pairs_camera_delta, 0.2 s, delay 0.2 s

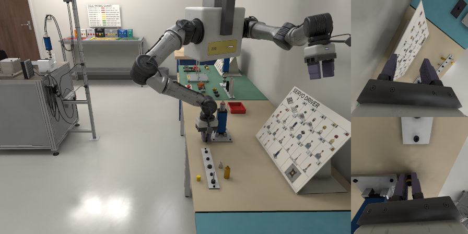R 147 102 1226, -1 91 42, -98 7 -17, 13. L 523 -151 904, 15 98 10, -92 18 -35, 55. Base. Camera 633, 0 -91 -42

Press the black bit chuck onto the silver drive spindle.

R: position x=+0 y=-38 z=-17 rotation rx=+0.0 ry=-0.9 rz=-0.5 grip=-13 | L: position x=+0 y=+0 z=+0 | base forward=+0 left=+0 turn_left=+0.0
